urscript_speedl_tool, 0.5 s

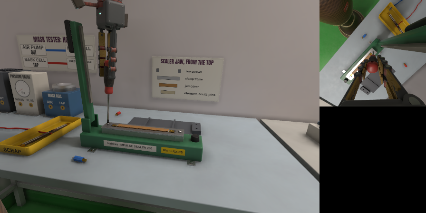R -151 49 527, -8 100 2, -57 -6 82, 31. Base. Camera 296, 1 29 96, 100 -3 0

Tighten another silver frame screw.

speedl(in_tool([0.008, 0.001, 0.001, 0.01, 0.01, 2.23]), a=5)
rq_move(255)
set_base([0.000, 0.000, 0.000])
